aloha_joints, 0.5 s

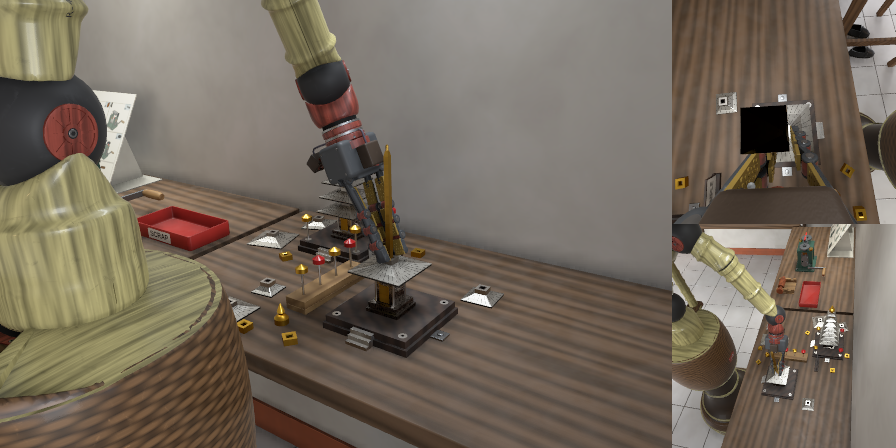R joints -2 7 45 100 -41 37 129, 493 -96 130, -1 -40 -92, -100 3 0, 19. Torso joints 253. Base. Camera -257 -604 514, 73 59 -35, 61 -79 -5
[-0.030, 0.122, 0.785, 1.740, -0.721, 0.647, 2.250, 0.14, 0.253, 0.000, 0.000, 0.000]

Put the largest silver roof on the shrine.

[-0.031, 0.137, 0.811, 1.723, -0.756, 0.627, 2.293, 0.24, 0.253, 0.000, 0.000, 0.000]
